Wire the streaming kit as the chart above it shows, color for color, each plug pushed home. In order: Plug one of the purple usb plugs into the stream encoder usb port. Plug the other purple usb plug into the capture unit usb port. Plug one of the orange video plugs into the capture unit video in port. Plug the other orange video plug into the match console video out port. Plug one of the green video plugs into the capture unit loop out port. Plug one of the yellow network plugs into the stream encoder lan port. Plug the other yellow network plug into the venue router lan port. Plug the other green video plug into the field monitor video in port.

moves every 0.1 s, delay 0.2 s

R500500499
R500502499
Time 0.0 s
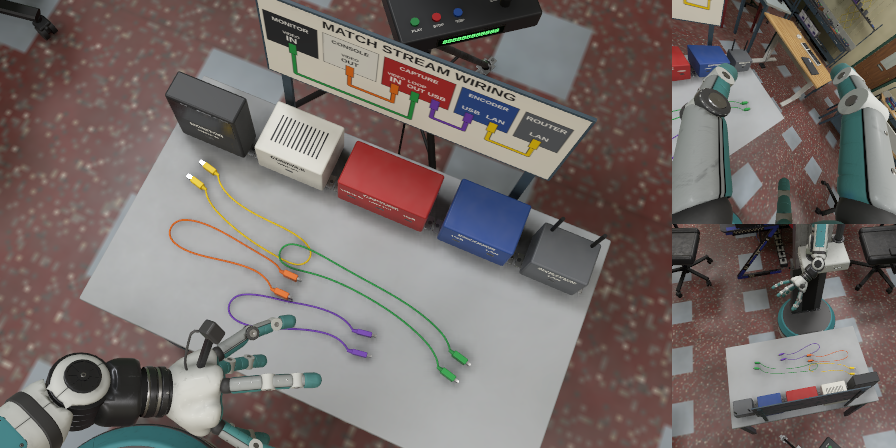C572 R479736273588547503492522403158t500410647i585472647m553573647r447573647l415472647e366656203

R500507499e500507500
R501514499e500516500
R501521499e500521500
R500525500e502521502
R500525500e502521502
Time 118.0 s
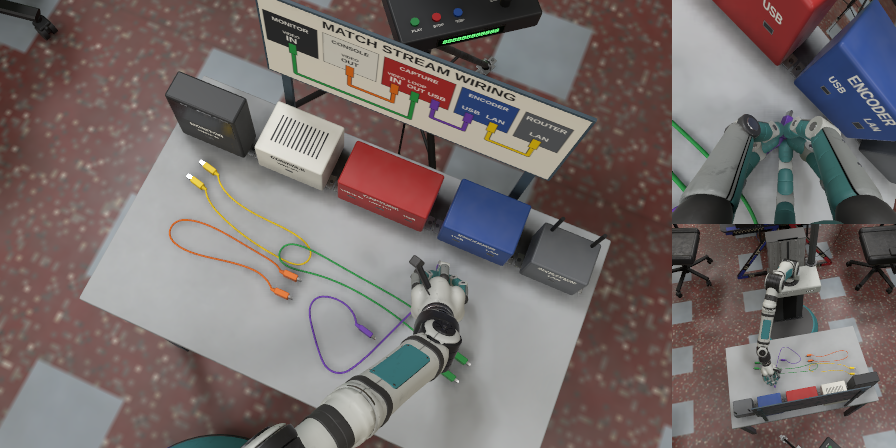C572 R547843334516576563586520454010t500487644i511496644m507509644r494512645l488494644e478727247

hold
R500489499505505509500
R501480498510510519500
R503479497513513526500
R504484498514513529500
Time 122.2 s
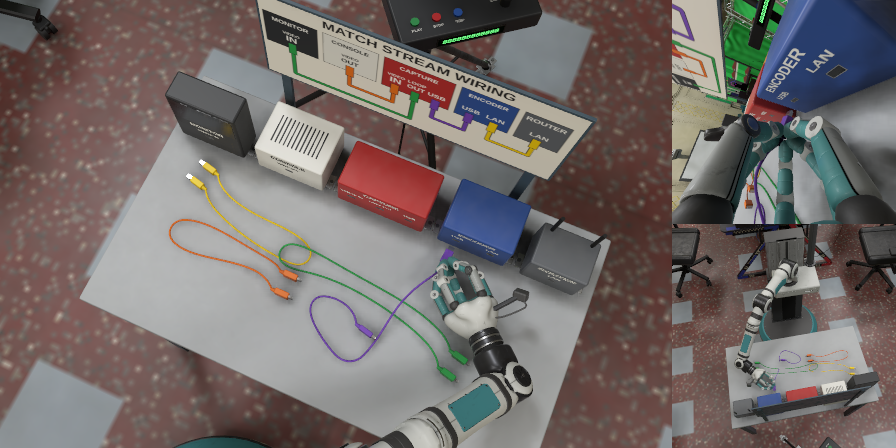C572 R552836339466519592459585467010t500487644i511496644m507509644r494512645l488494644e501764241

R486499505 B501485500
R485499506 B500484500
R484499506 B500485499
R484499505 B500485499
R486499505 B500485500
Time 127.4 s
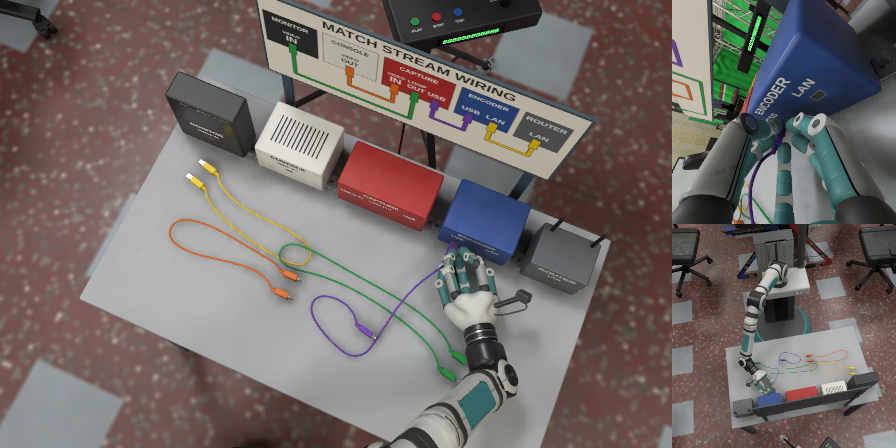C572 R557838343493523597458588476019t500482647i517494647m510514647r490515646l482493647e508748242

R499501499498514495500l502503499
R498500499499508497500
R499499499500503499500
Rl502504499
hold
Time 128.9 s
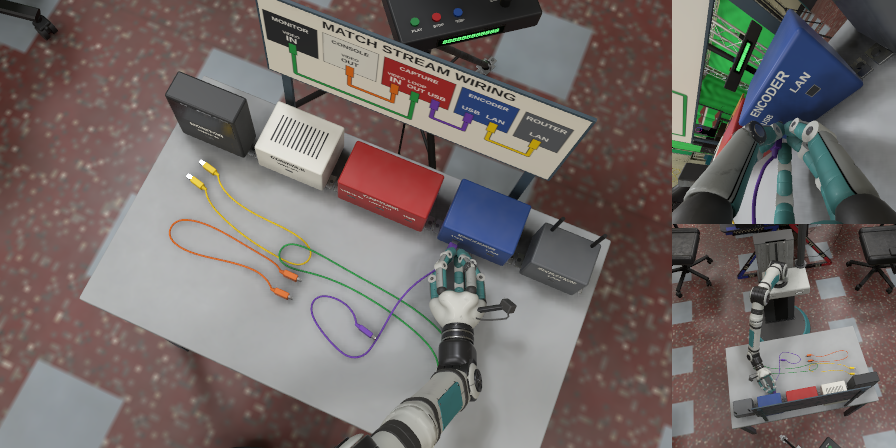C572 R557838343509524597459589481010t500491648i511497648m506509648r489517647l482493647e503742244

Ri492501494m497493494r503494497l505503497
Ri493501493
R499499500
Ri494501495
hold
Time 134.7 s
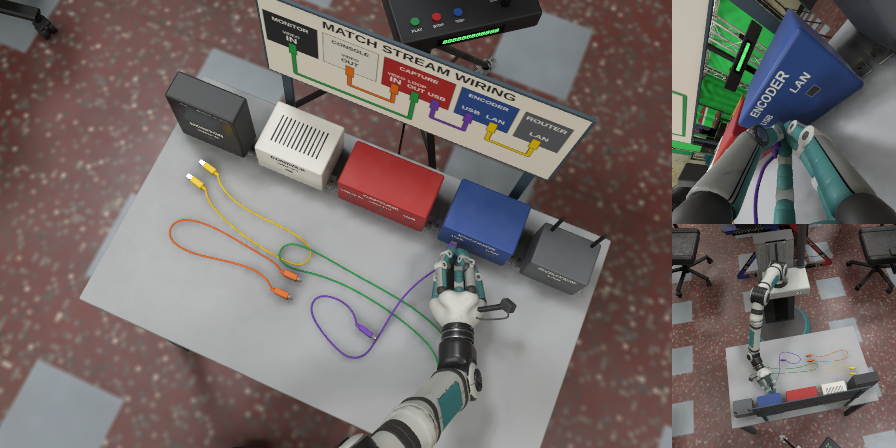C572 R557838344509524597459589481005t500492648i511497652m506509651r494511652l481493647e503742244

hold
Ri493502494m496495495r503493495
Ri493502495
Ri493502496
Ri493502496m495495497r502493496
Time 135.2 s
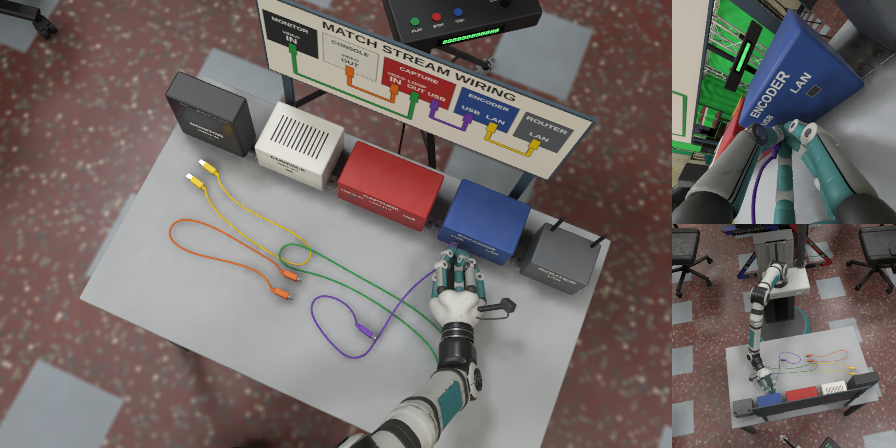C572 R557838344509524597459589481004t500493646i511497648m506508648r494511649l483492647e503742244

hold
R498498497
R497496493t500502498i494502496m495494496
R496493491497496492500m495494496
R497491492492491481500
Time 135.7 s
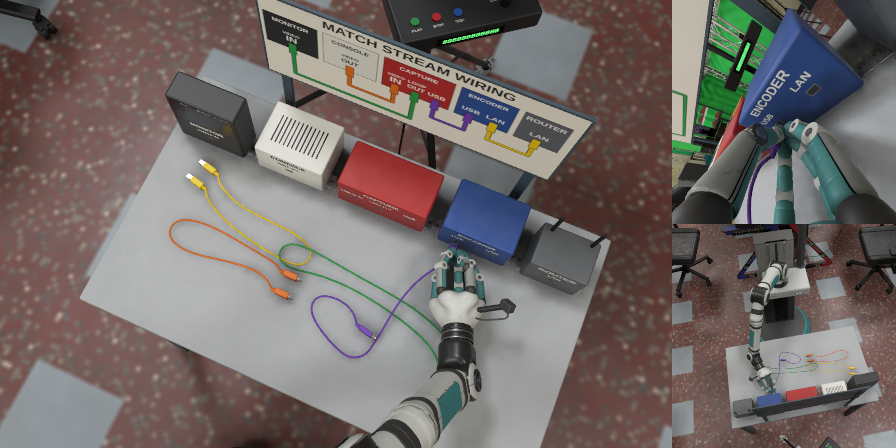C572 R556838342509525596460590481004t500493646i511498648m506508648r494511648l483492647e503741243

R497491494489488475500m494495496
R497492494488487474500r502493496
R497493494488487474500
R497493494488487473500t500501499i494502497m495495497
R496495495488487473500r502492496
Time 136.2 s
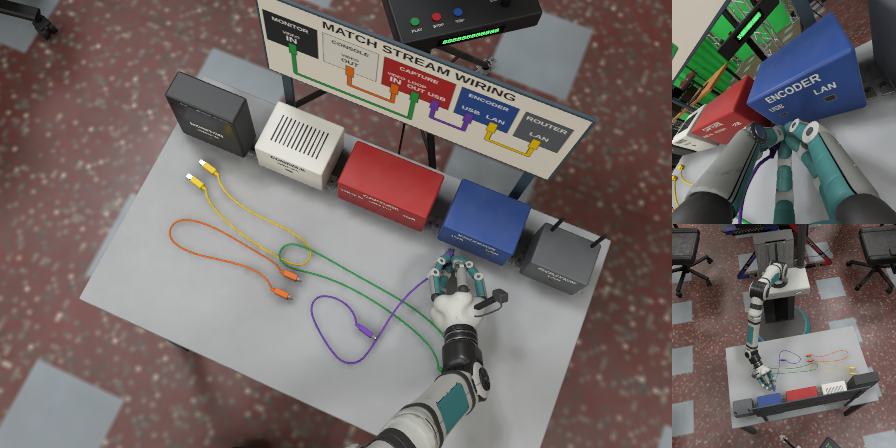C572 R554834339503541591509591459004t500493645i511498648m505508648r493511648l483492647e500733240

R495497495488487474500i495502497
R494500495488488474500m496495497
R494501495488488474500r502493496
R494503495488487474500
R494505495488487474500
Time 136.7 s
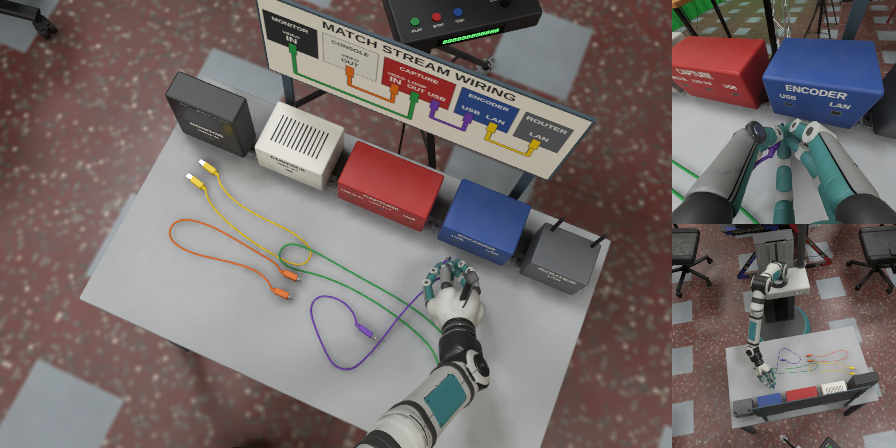C572 R552835336507556582555567450003t500493645i512498648m504508648r492511648l483491647e495725239

R493508495488487473500m497495497
R493510495488487474500t500502500i494502497r503493497
R494510496492491482500i493501497
R497509498497496492500r504492497
R499507499t500502499r504492496
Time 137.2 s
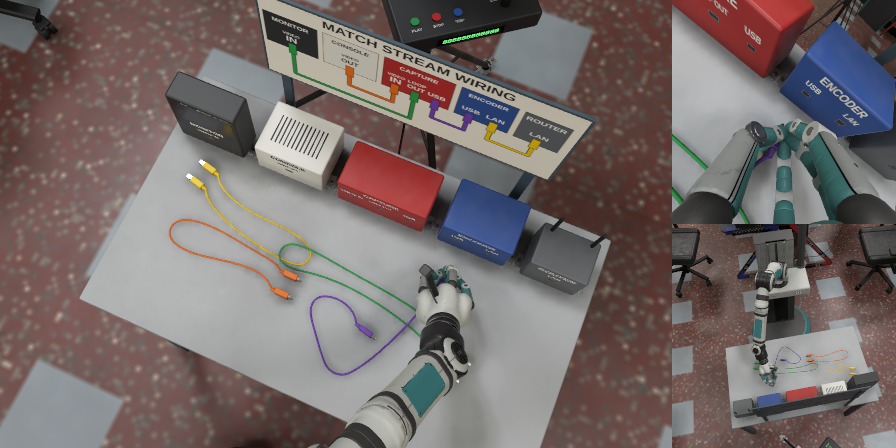C572 R549840334517567572586525456003t500493646i512498648m504508648r492511648l483491647e490722241

R500506499i492502496
R500505499
R500504499r504493496
Rt500502499m497495496r505493496
hold
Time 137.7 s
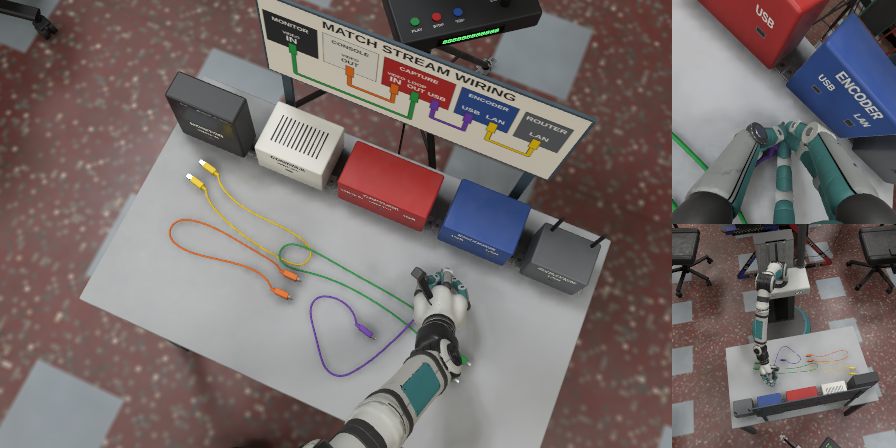C572 R549843334518567572587523457003t500493646i511498648m505508648r493511648l483491647e491724242

hold
Ri495501498m498497498r503495498l502503499
Rt500501500i499500500m499499500r500499500l500501500
Rt500499500i501500500m500500501r499500500l499500500
Rm500501500r499500500l499500500
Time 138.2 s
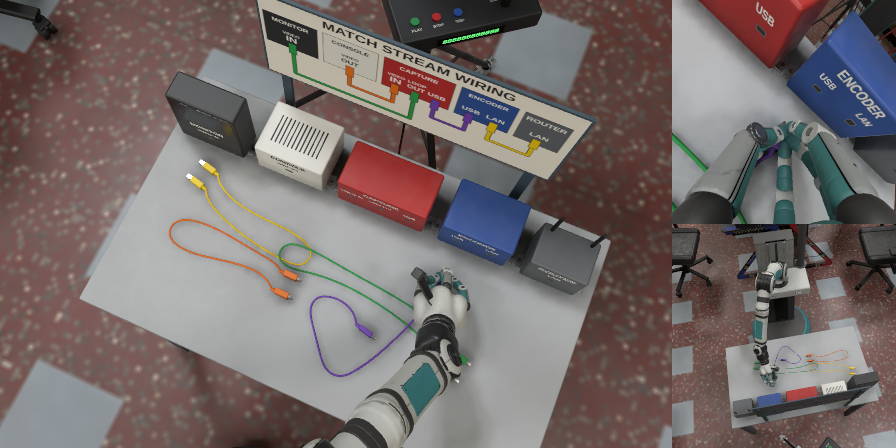C572 R549843334518567572587524457005t500493646i513497649m506509648r493512649l483490647e491724242

Rt500498500i500500499r500500499l499500500
Ri500500499m500501499r499501499l499500500
Rt500496500i503499499m502503499r498503499l496499500
Rt500492500i506497499m505507499r496504499l491499499
Rt500491500m505506499r497503498l492500499
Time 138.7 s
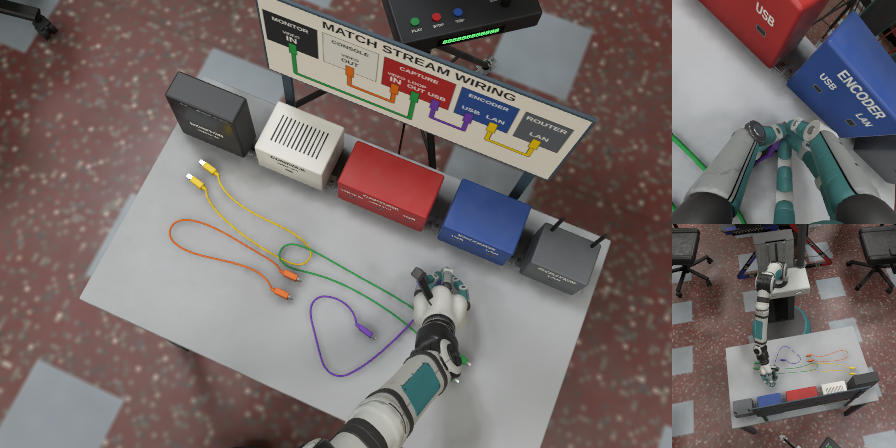C572 R549843334518567572587524457009t500490646i514497648m506510648r491513649l481490647e491724242

Ri503498499l495502500
Rr499500499l498502501
Rl498503501
Rt500496501i502499500m502502500r498502500l495502501
R500498501m502502500l494502501
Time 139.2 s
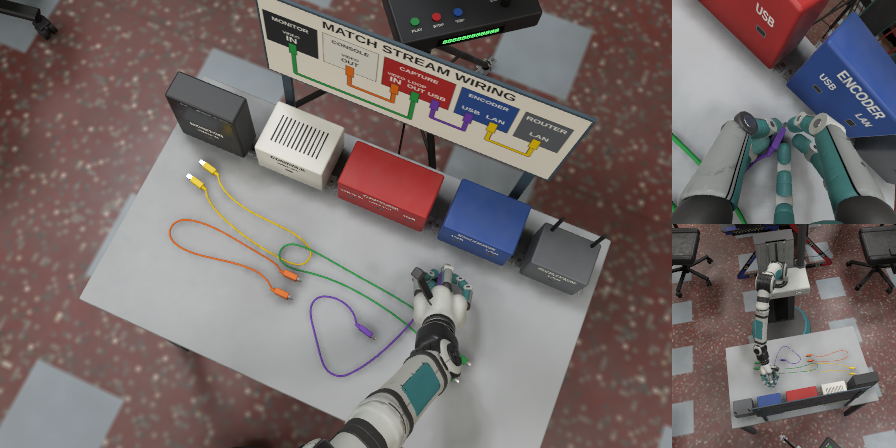C572 R549843334518567572587524457022t500481646i519494647m511516647r488516647l476490646e491724242

R500496502i503499500m502502500l493501501
R500495501t500497500i503499500m502503500r498503500l491500501
R500494500r499502500
R499492496l494499500
R499492494l500499500
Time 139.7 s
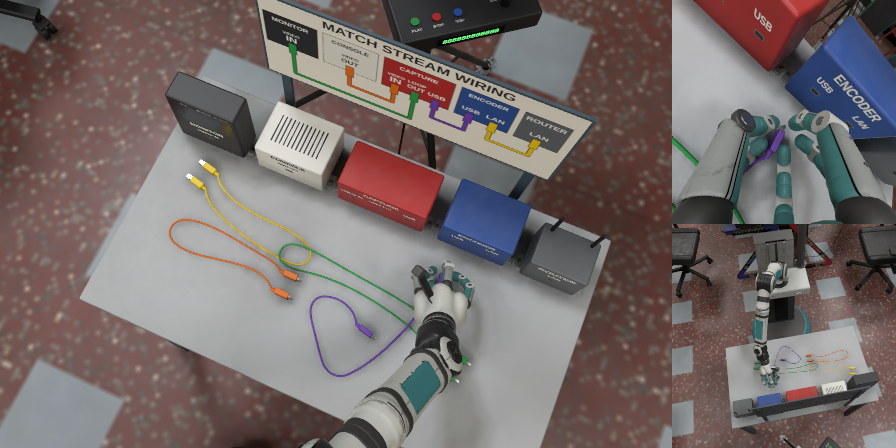C572 R549842335518567572587524457031t500476647i522493647m514519646r486519646l468491647e490723242

Rl504500500
Rl506500500
R499499499l505501500
Rl504501500
Rl503501500
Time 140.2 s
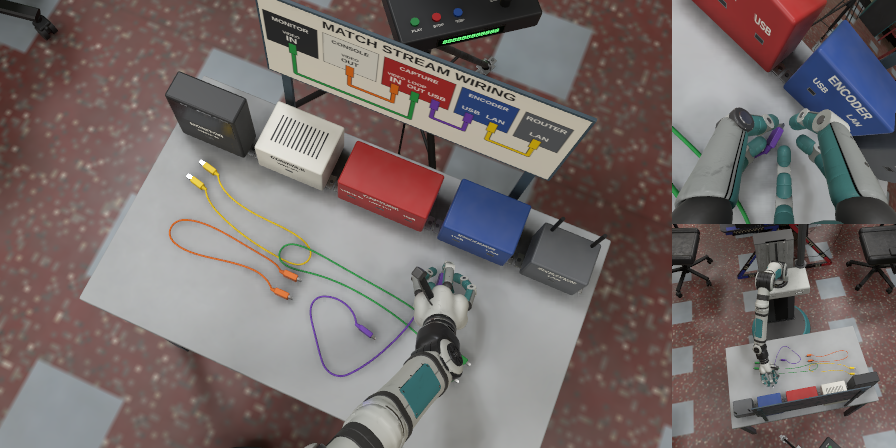C572 R549840333518567572587523457032t500476647i523493647m514520647r486519647l472491647e490722240

Rl503501500
Rl503501500
Rl503501500
hold
hold
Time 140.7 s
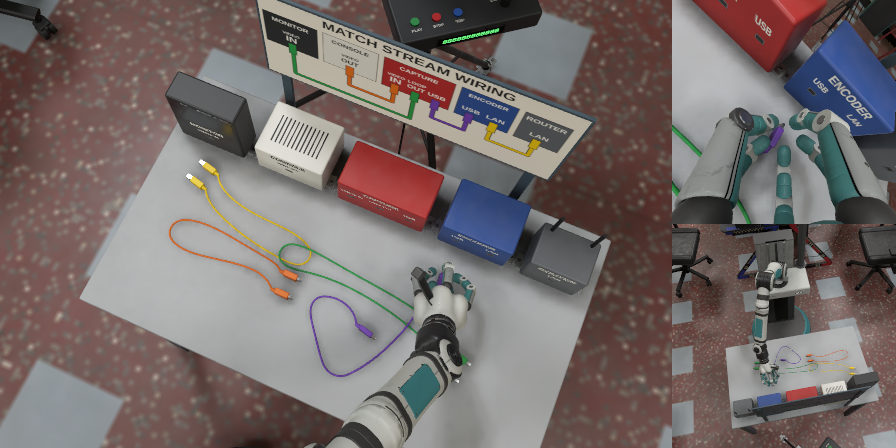C572 R549840333518567572587524457032t500476647i523493647m514520647r486519647l475492647e489722240

hold
R498500501501503499500t500498500i502499500m501502500r498502500l498499500
R497502502502505499500
R497504502i502499500
R499505500t500501500i499500500m500499500r501499500l501500500
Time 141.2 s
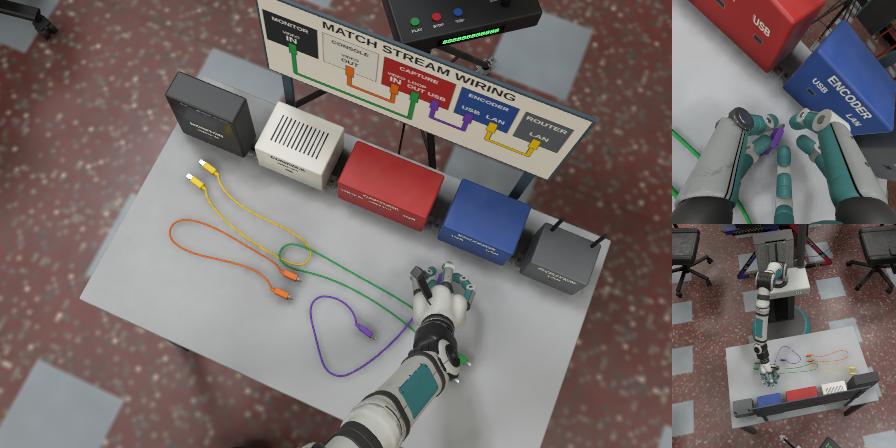C572 R549840334521566572586523454035t500474647i524492647m515521646r485520646l475492647e489722241

R500504499i499500500r501499500
R500504499t500502500i498501500l503501500
R500504499t500504500i497501500m498497500r502497500l504501500
R499504499t500504498i495502497m497496498r503496498l505502497
R499503499t500507497i490503495m494492496r506492496l510503495
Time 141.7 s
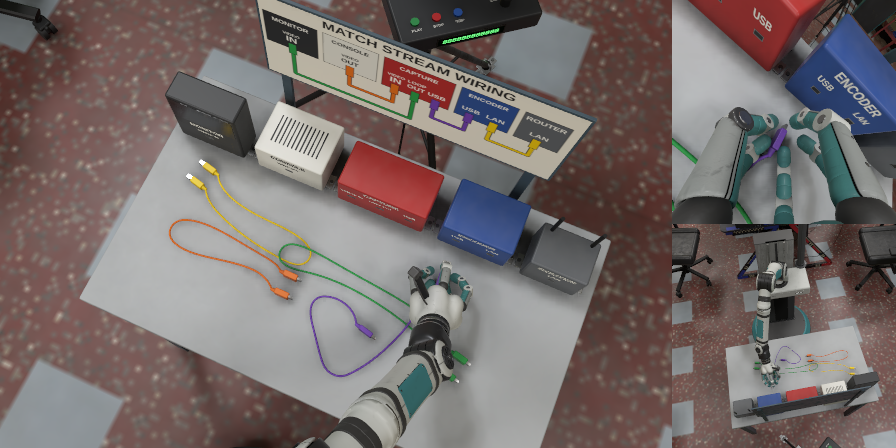C572 R548843334521565573585524454032t500476647i523493647m514520647r486519646l477493647e489723242

Rt500509496i487504494m493490494r507490494l512504494
Rt500507497i490503496r505492496
Rt500501500i498501500m499499500r500496499l503503499
R500498499t500501500i498501500m499498500r500495498l504504498
Rt500502500m498498500r501494498
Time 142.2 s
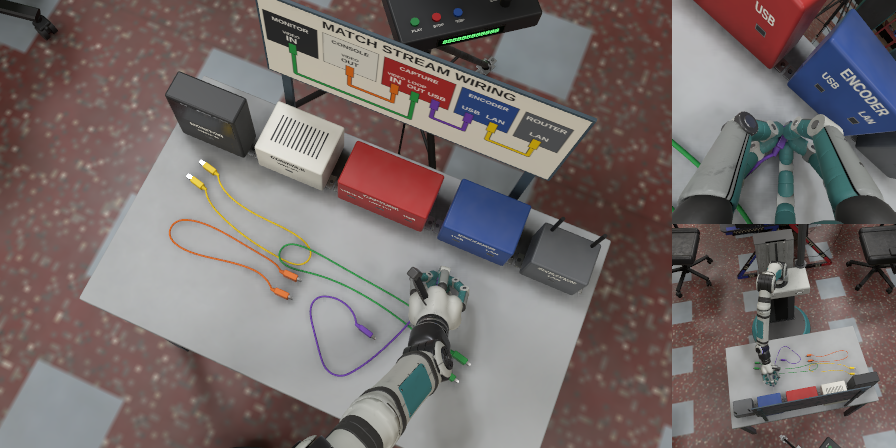C572 R548844334521566572585524454013t500486643i511496642m508510642r494514643l487493643e490724243

Rt500503499i497501498m498497498r501493497l505505497
Rt500503499i497501498m498497498r502493497l505505497
Rm498497498r502493497l506505497
Ri497501499
Rr501493497
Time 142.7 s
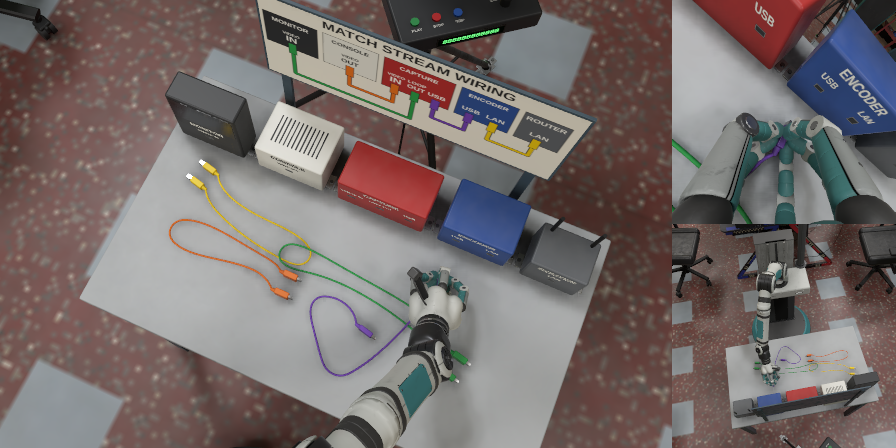C572 R548844334521565572585524454011t500487643i510497642m507510642r494514643l488493643e490724243

hold
Rt500503499m497497499r501492497
hold
Rl506505497
Ri496502499m497496498r502492497
Ri496502498
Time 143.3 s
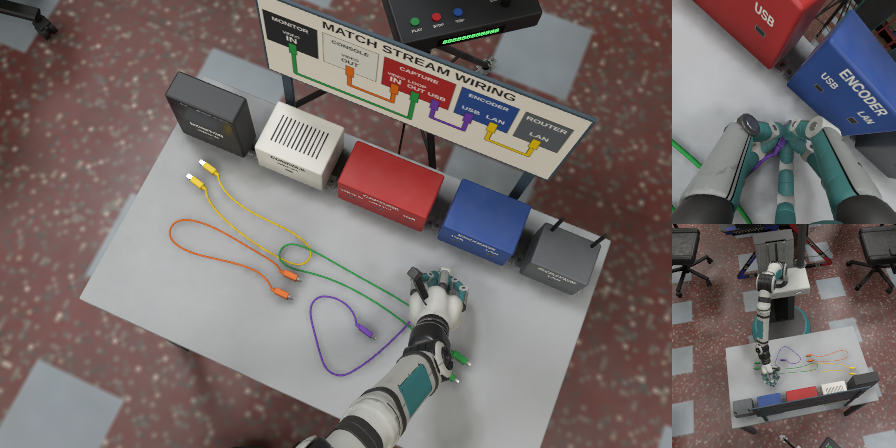C572 R548844334521565572585524454010t500487644i509497642m507509643r494514644l488493644e490724243

Rt500503498l507506496
Rt500504498m497496497r502491496
hold
hold
hold
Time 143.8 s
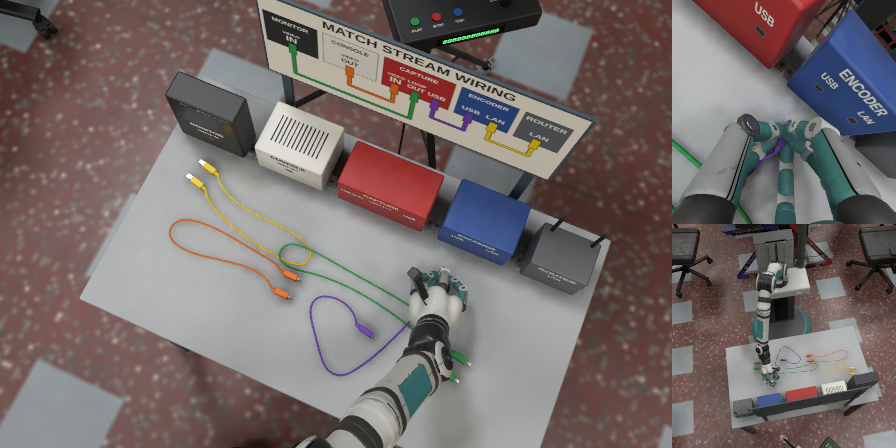C572 R548844334521565572585524454010t500488644i509497642m507509643r495513644l488493644e490724243

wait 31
R500498499
R500492499
R500486499
R499483499
R499485499
hold
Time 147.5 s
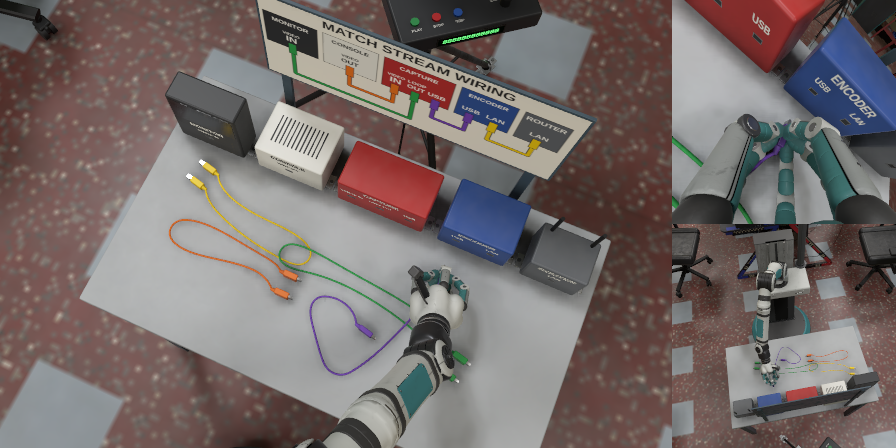C572 R548840334521565572585523453009t500488644i509497642m507509643r495513644l488493644e488721241

R500497499
hold
hold
hold
hold
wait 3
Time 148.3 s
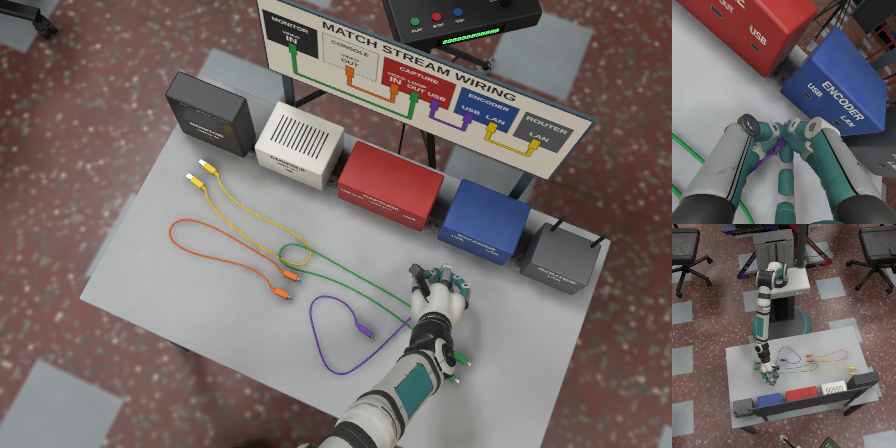C572 R548838334521565572585524454009t500488644i509497642m507509643r495513644l488493644e488720240

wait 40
R501490500506505510500
R502483500513510521500
R503482500516511527500i496502498
R503488501516510530500
R504492502515509533500
R504496502514509534500l507506496
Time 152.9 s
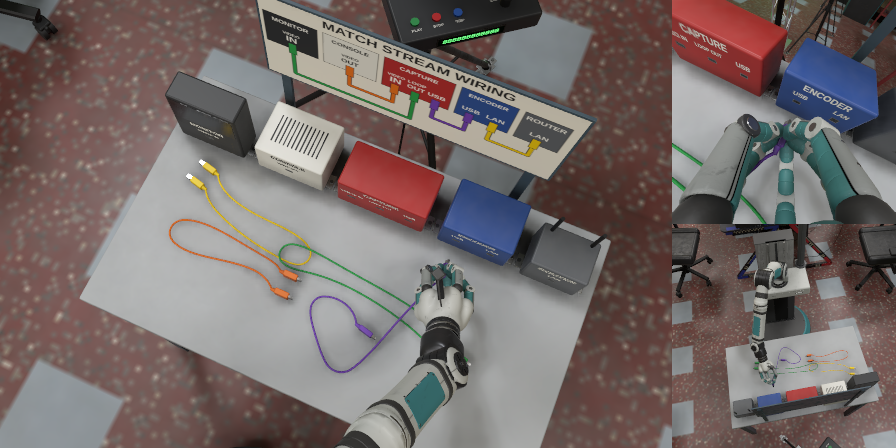C572 R549831335511555583563561451010t500488644i509497643m507509643r495513644l488493644e491721238

R504498503513507534500
R504500503512505535500
R505503503510503535500
R505505504509502535500
R505509506508500535500
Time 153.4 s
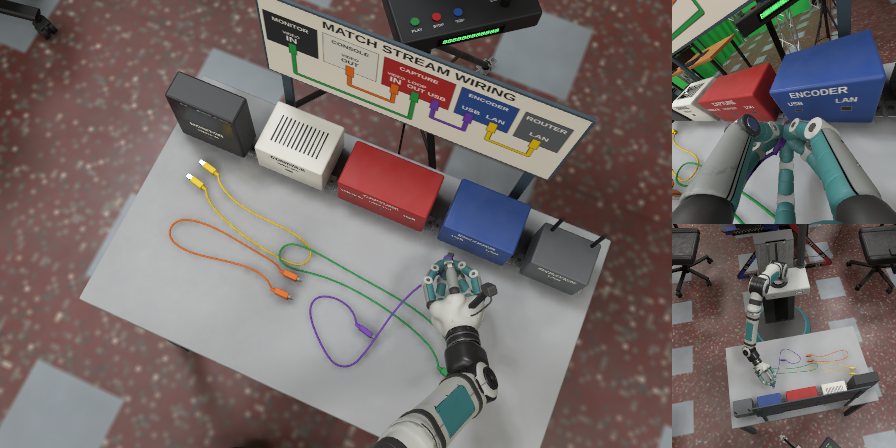C572 R551830337491537593506593464010t500488644i509497643m507509643r495513644l488493644e501732238

R506511507508498533500t500498501i503499502m501502501r498498500l500503500
R506512508506497524500
R505511508504497514500m501501501r498497500
R502506505t500501499i500500499m499499499r500495498l503504498
R500502502501500501500t500505498i495502497m496495497r503491496l507505496
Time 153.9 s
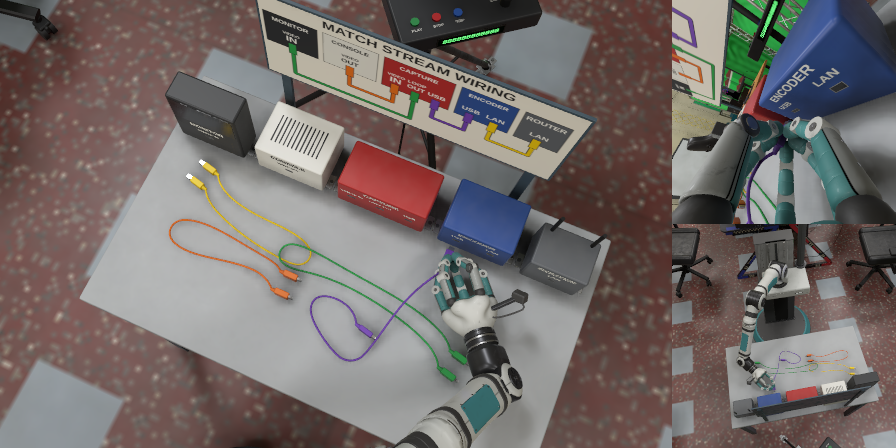C572 R554836342474518595462588473014t500485645i511496644m508511644r493515645l487493645e510753241

R499498500t500506497i493502496m495494496r503490494l509506494
Rt500505498i494502497r503490495l508506495
Rt500498501i503499501m501502501r498497499l500503499
R500499500t500499501i501500501m500500501r499496499l502504499
R502500501501500500500t500503498i496501498m497496498r502492496l507505496
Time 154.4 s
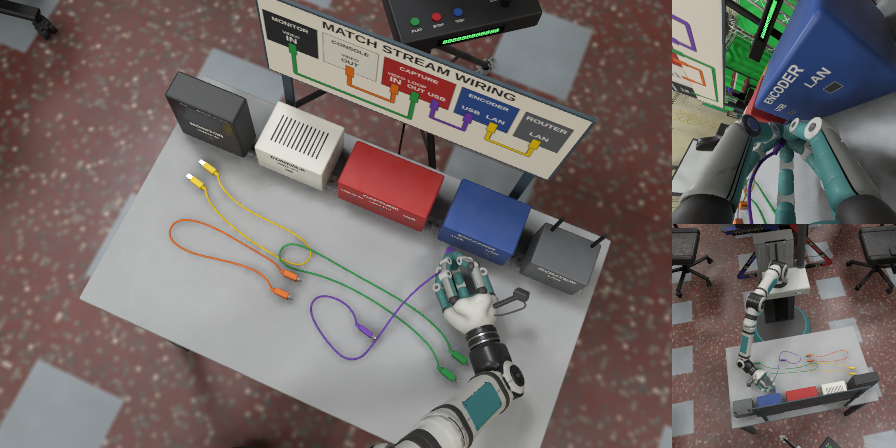C572 R554837342474517595461588474010t500487644i509497643m507510643r494514645l488493645e510754241

R504500503t500505497i494502496m496494496r503490495l508506495
R503500503501500500500l508506495
Ri495502497
Rm497496497
Rl508506495
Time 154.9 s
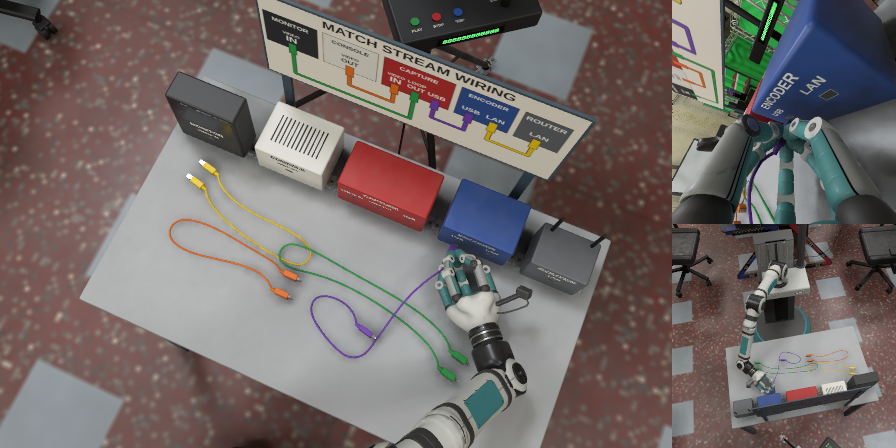C572 R555837343474515595461589475009t500488644i509497643m507509643r495513645l488493645e511757241

Rt500507496i491503494m494492494r505487492l512507492
Rm493491494l513508492
Rt500507496i491503494
Rr505487492l512508492
Rm494492493
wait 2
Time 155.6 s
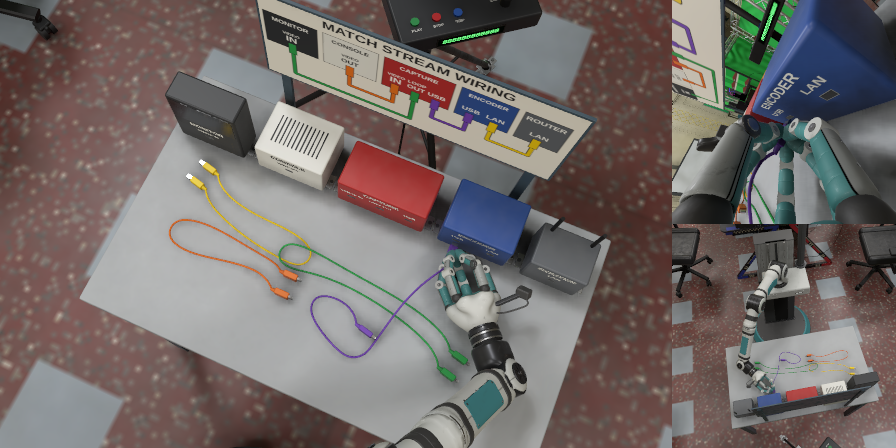C572 R555837343474515595461589475008t500488644i508497642m506509643r495513644l489493645e511757241

R499499500
R499500502501501499500
R500500503
R500499502
R500498502
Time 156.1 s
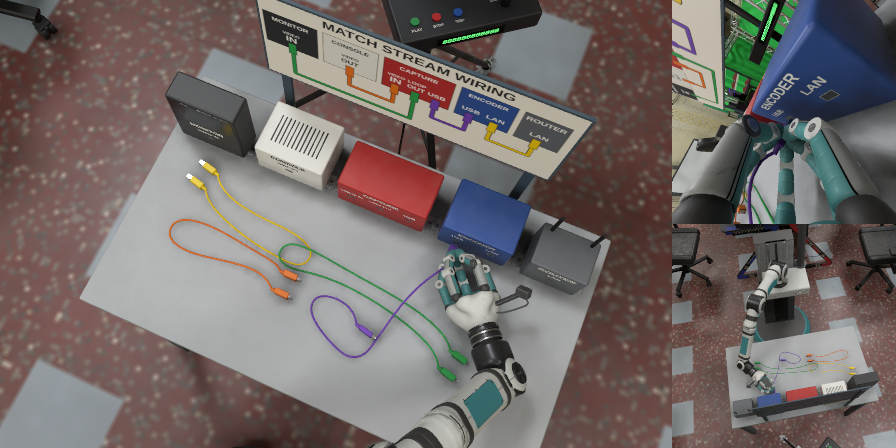C572 R555837344475515596461589476008t500489644i508497642m506509643r495513644l489493645e511757242

R500499503
R500499503m494492494l512508491
R500499502
hold
hold
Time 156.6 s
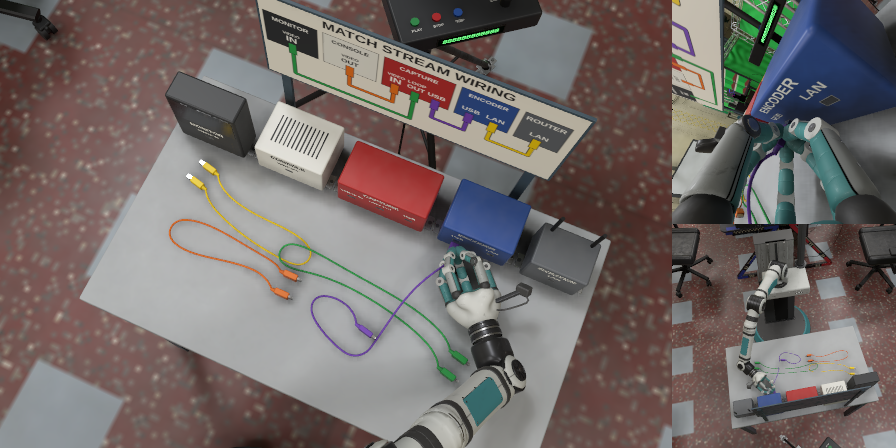C572 R556837345475515596461589476008t500489643i508497642m506509642r495513644l489493644e511758242

R499499501499505499500l512508492
R499499501498510498500
R498499501498513497500
R498500501498514497500
R498501500497514497500
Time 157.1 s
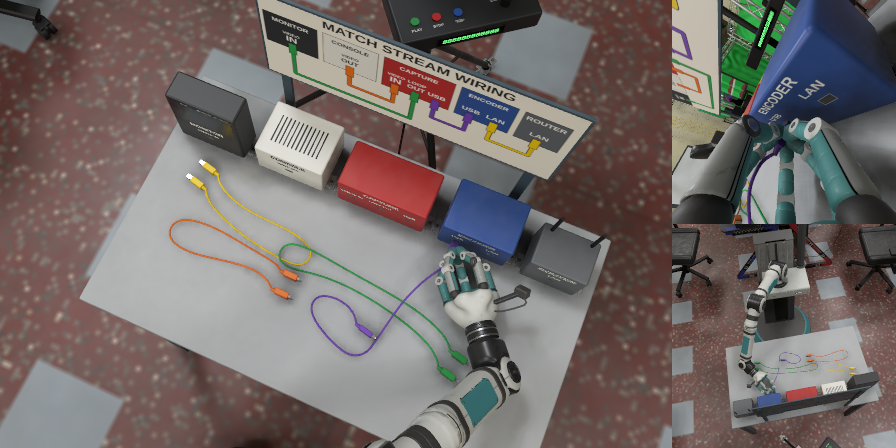C572 R556837345484517597461589478008t500489643i508497642m506509642r495513644l489493644e508752243

R498500500497513497500
R498500500497513497500
R498501499497512498500
R498501499498507499500l512508492
hold
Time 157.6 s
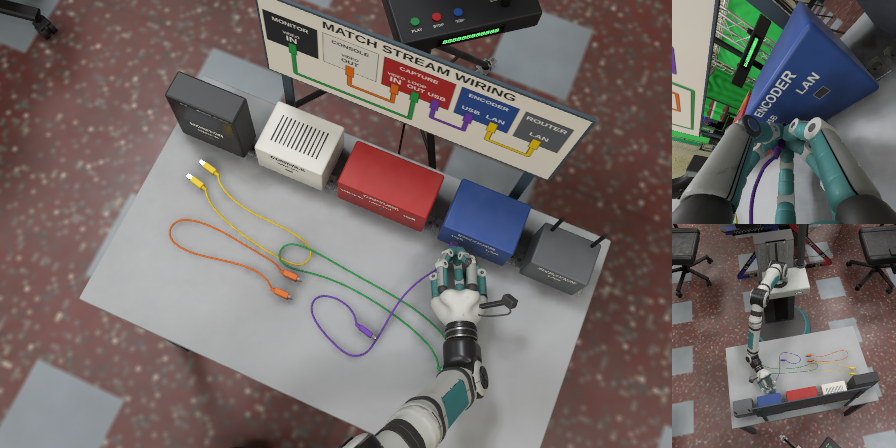C572 R556838345508521597461590483007t500489643i508497642m506508642r495513644l489493644e503743245

R500500500500501500500
Rt500506497i492503495m495493495l511508493
Rt500499500i501500500m499500500r498495498l502505498
R500499499t500497501i505499502m501503502r496498500l498504500
Rt500497501
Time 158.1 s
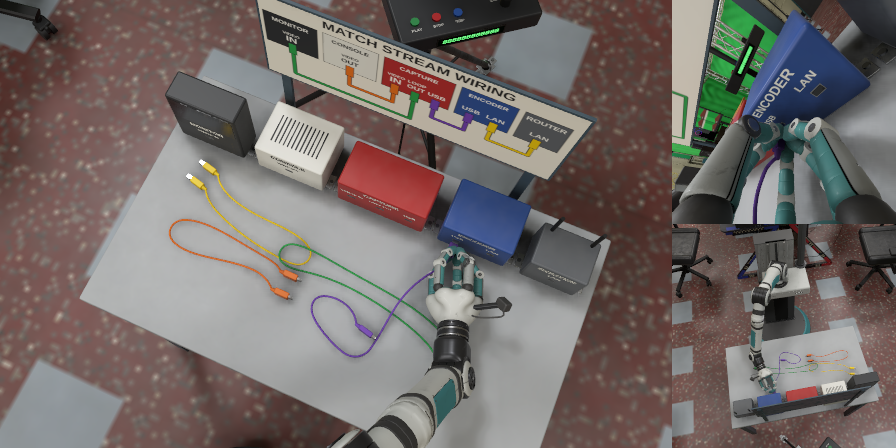C572 R556838345512522597460590485007t500489644i508497642m506508642r495513644l489492644e502742245

Rl500504500
hold
hold
Rt500503499i495502498m497496498r502492497l506505497
Rt500508496i489504494m494491494r506487492l513507492
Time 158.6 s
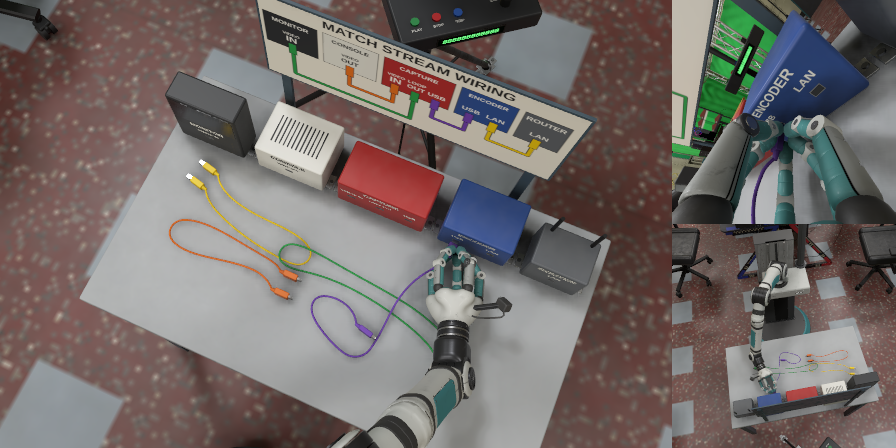C572 R556838345512522597460590484013t500485645i513496644m507511644r492515645l486493645e502742245

Rt500509495i487504492m493490492r508485491l515508490
Rt500506497i492503495m495494495r505488493l511507493
Rt500498501i502500501m501502501r498496499l501504499
Rt500497502i504499502m502504502r497498500l499504500
hold
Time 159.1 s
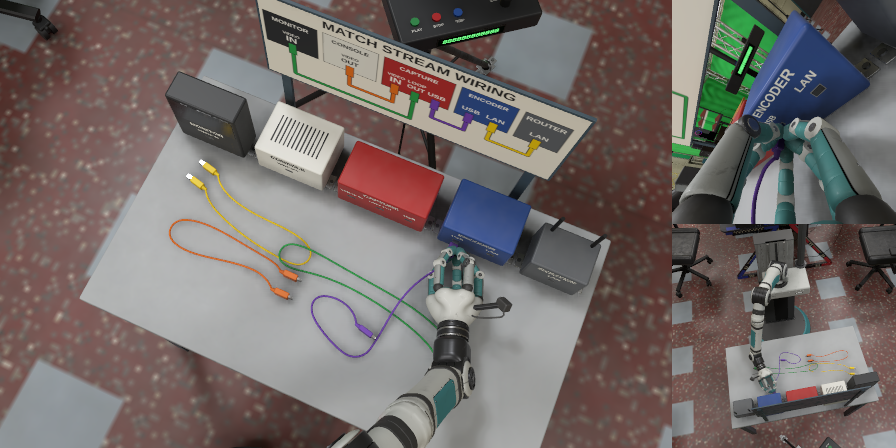C572 R556838345512522597460590484007t500489643i509497642m505508642r495513644l488492645e502742245

Ri502500501
Rt500504497i494502497m496495497r503491495l508505495
Rt500509494i488504492m492490493r507485491l514507491
Ri488504492m492490493r507485491l515508491
Rt500504498i495502497m496495497r503490495l509507495
